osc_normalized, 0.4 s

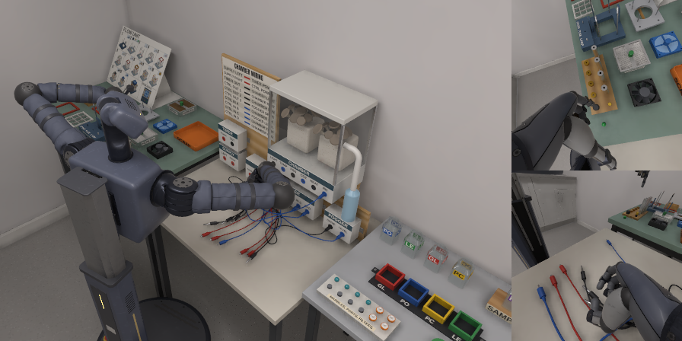R 405 -200 872, -45 -7 -89, -9 100 -3, 9, tips 18 30 107, 18 64 108, 7 44 74, -10 40 66, -21 39 59. L 414 340 1056, 17 -49 -85, 0 -87 50, 72, tips 15 12 123, 16 -106 124, 6 -44 74, -10 -40 66, -21 -39 60. Base. Camera -743 -964 2133, 69 40 -61, 51 -86 1

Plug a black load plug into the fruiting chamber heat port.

[-0.101, 0.198, -0.098, 0.040, 0.009, -0.717, 0.82, 0.000, 0.000, 0.000, 0.000, 0.000, 0.000, 0.000, 0.000, 0.000, 0.000, 0.000, 0.000, 0.000, 0.000, 0.000, 0.000, 0.000, 0.000, 0.000, 0.000, 0.000, -0.49, 0.000, 0.000, 0.000, 0.000, 0.000, 0.000, 0.000, 0.000, 0.000, 0.000, 0.000, 0.000, 0.000, 0.000, 0.000, 0.000, 0.000, 0.000]
